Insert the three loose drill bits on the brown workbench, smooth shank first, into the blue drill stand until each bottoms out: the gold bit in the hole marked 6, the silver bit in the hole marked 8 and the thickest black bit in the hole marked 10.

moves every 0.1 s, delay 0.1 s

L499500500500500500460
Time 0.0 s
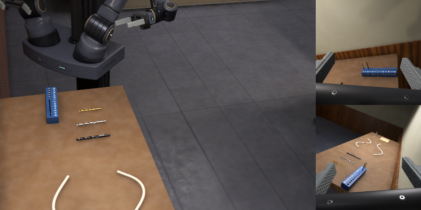C537 R363719691558507419427460444110e340676806 L476717670415507447453535581110e487689765

L497503496502500496460
L494507491505499491460
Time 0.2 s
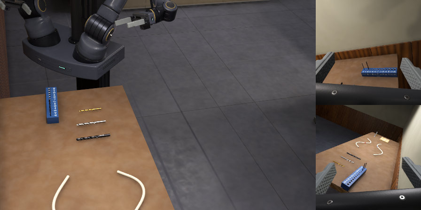C537 R363719692558507419427460444110e340676806 L475718670415508447453535581110e487689765

L491512487508498487460
L490516485510498485460
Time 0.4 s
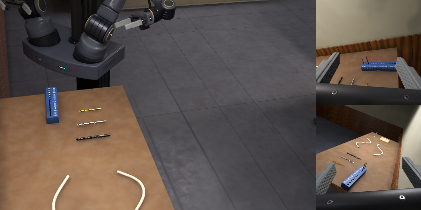C537 R363719692558507419427460444110e340676806 L474720668417517447455535582086e485687763

L490519483510498484460
L490520483510498483460
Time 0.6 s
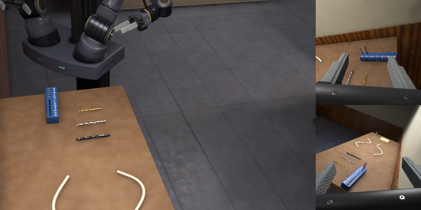C537 R363719692558507419427460444110e340676806 L472723664421531448458534584057e482683760

L489522482510498483470
L489524481510498484500
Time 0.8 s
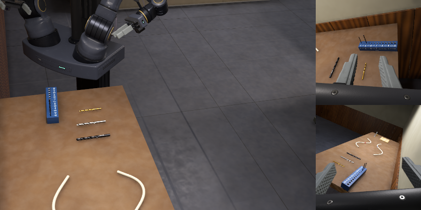C537 R363719691558507419427460444110e340676806 L470728660426545449461533586029e479679757

L489526481510498484500
L489528481510498484500
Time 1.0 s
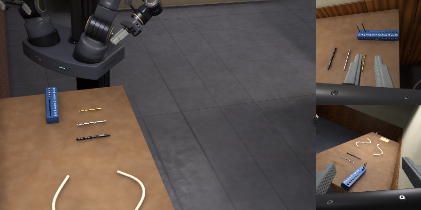C537 R363719691558507419427460444110e340676806 L467734656433557452464531588020e476676753

L488529480510498484500
L488530480509498483500
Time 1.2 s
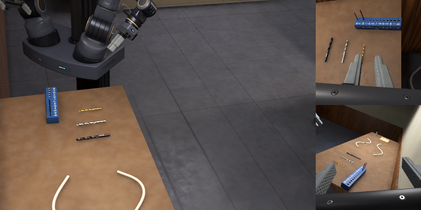C537 R363719691558507419427460444110e340676806 L465740652441568456466528590020e474674748

L489531480509498483500
L489530480510497484500
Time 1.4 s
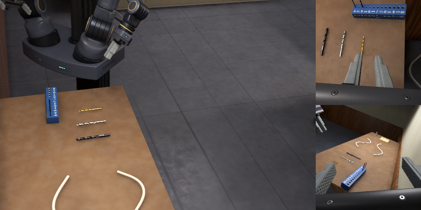C537 R363719691558507419427460444110e340676806 L462747647452578461469526591020e473672742

L489530480510497484500
L490530481509498484500
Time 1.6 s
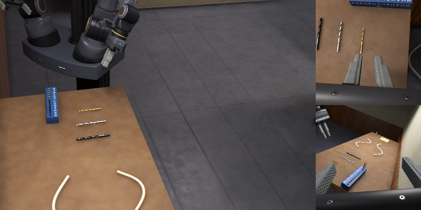C537 R363719691558507419427460444110e340676806 L459754643462586467470523593020e472670734

L490530482510498483500
L489530482510498483500
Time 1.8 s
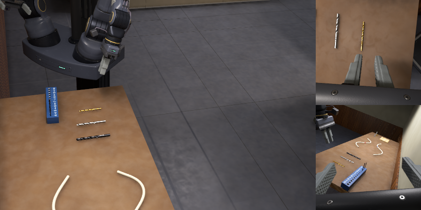C537 R363719691558507419427460444110e340676806 L457761639474593473471519594020e472669726

L489529482509498484500
L490528483509498484500
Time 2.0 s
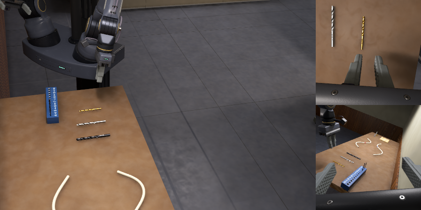C537 R363719691558507419427460444110e340676806 L454768634487597480472516595020e472669715

L491527484509498483500
L492526486509498483500
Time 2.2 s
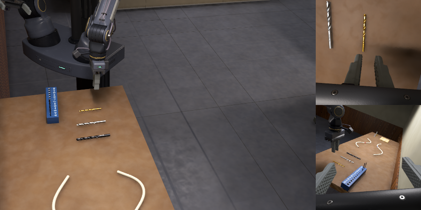C537 R363719691558507419427460444110e340676806 L452774631499599487473512595020e472671703

L494524489509497484500
L495522491510497484500
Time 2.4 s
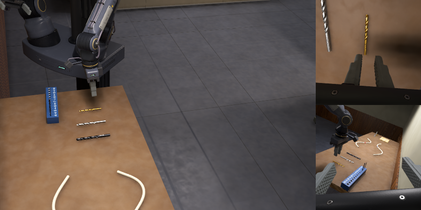C537 R363719691558507419427460444110e340676806 L450780627512599494473509596020e470674691

L495519492510498484500
L495518493509499483500
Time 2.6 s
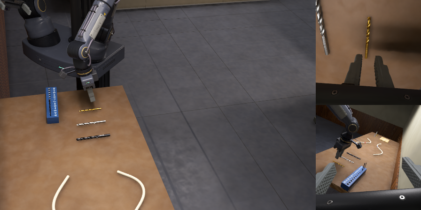C537 R363719691558507419427460444110e340676806 L449784625524597502472505596020e466678681

L497515496507499486500
L499513499505499491500
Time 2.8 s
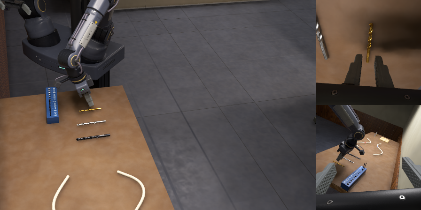C537 R363719691558507419427460444110e340676806 L448789624536593509471502596020e461683671

L501508501503499496500
L501503502501500498500
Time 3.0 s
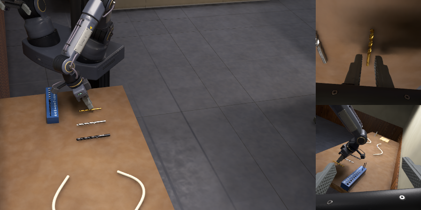C537 R363719691558507419427460444110e340676806 L448791624541591512470500596020e457686666

L500500501
hold
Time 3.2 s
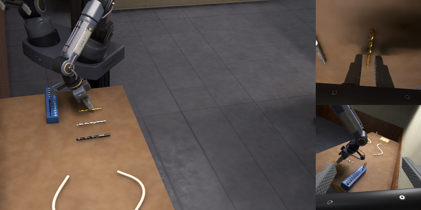C537 R363719691558507419427460444110e340676806 L448792624542590513470500596020e456687665

hold
L500503501
L499508501500500501500
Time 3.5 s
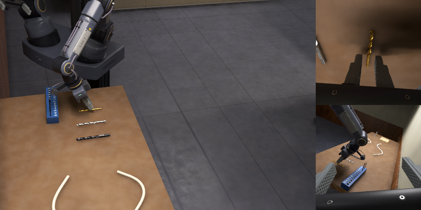C537 R363719691558507419427460444110e340676806 L448792624542590513471500596020e456687665

L499510501
L500508501
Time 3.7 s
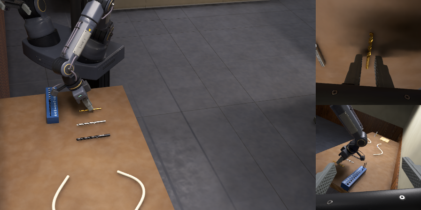C537 R363719691558507419427460444110e340676806 L448793624541590513471500596020e456688664

L500504501
hold
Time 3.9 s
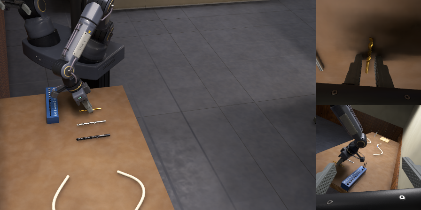C537 R363719691558507419427460444110e340676806 L448795624541590513471500596020e455688664

hold
L500502501500500500480
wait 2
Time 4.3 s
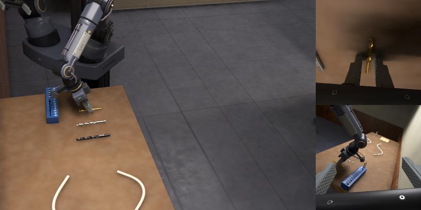C537 R363719691558507419427460444110e340676806 L448795624541590513471500596020e455688663

hold
hold
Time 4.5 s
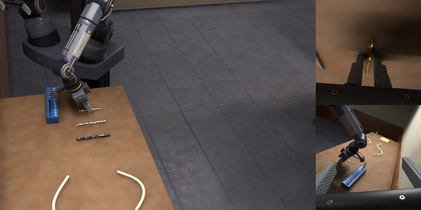C537 R363719691558507419427460444110e340676806 L448795623541590513471500596009e455689663

hold
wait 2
L501494501497499500500
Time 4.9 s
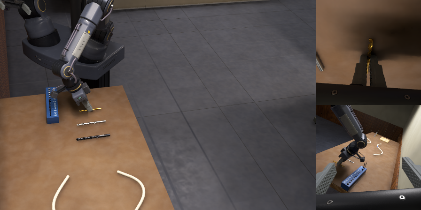C537 R363719691558507419427460444110e340676806 L448795624541590513471500596005e455689663

L501486502494498499500
L498480502489497499500
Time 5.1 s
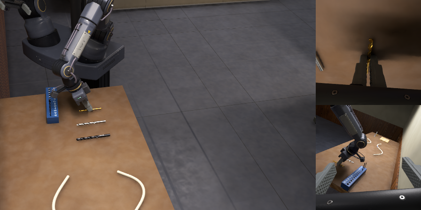C537 R363719691558507419427460444110e340676806 L448795624541590511470502595005e455688664

L494480501484496499500
L492482500482497500500
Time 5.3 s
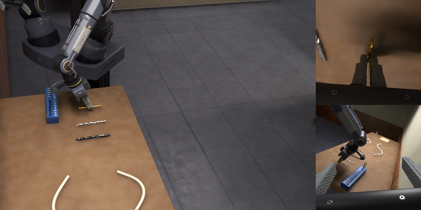C537 R363719691558507419427460444110e340676806 L447790624542591505468510594005e456684668

L491483499481499503500
L491485499484500505500
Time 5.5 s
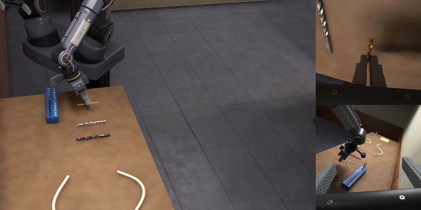C537 R363719691558507419427460444110e340676806 L446787624542591494466522591005e456680673

L491487500487501506500e490484526
L490489499489501507500e477482529
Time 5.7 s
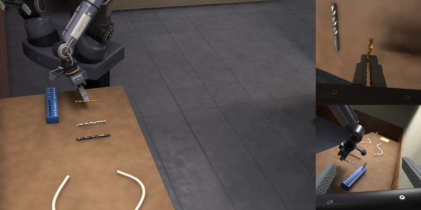C537 R363719691558507419427460444110e339676806 L443783623538591482465532588005e457677679

L486487498488501510500e481484531
L484485497487501513500e489487531
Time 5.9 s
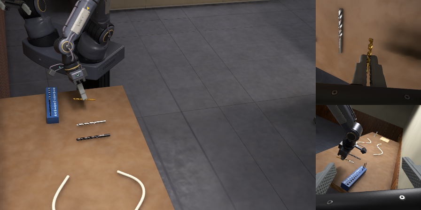C537 R363719691558507419427460444110e339675806 L441781623533591474463538585005e452673685

L483485497489500515500e500490527
L482487497491500517500e510494520
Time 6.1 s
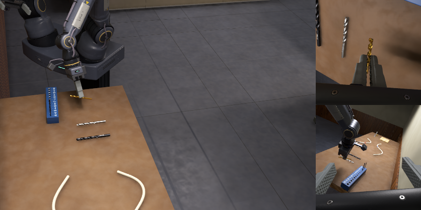C537 R363719691558507419427460444110e339676806 L438778622524591465460542582005e450670692

L482489497493499518500
L481489497495497518500
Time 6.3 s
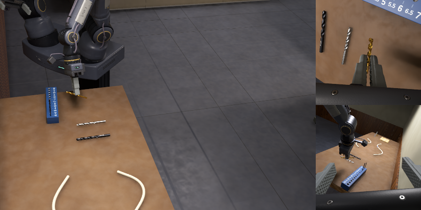C537 R363719691558507419427460444110e340676806 L433775621513590459454542579005e452669697

L481489497496496518500
L480490497495495518500
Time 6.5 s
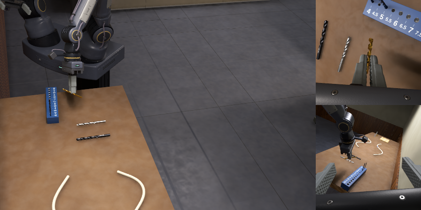C537 R363719691558507419427460444110e340676806 L429773621501590456447538576005e456669699

L480491498493495517500
L480492497491495516500
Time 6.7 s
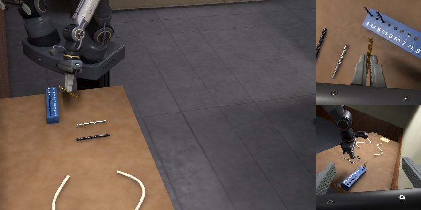C537 R363719691558507419427460444110e340676806 L425771620491587452439533572005e459669700

L480493497490495516500
L482494497491496516500
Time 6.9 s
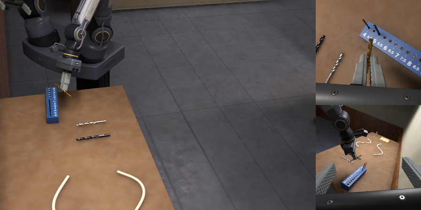C537 R363719691558507419427460444110e340676806 L420769619482582446433529568005e456668702

L484496497491496517500
L485499497491496517500e501503490
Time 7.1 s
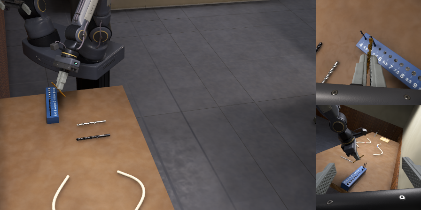C537 R363719691558507419427460444110e340676806 L416768618474576440427525564005e454667703

L486502498491497517500e506505482
L490504498492497517500e506507477
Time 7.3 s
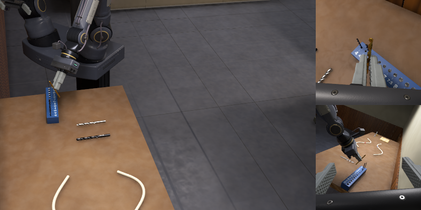C537 R363719691558507419427460444110e340676806 L412768618467568434422519560005e454668701

L491505499493498517500e506509474
L492505500494499515500e510512472
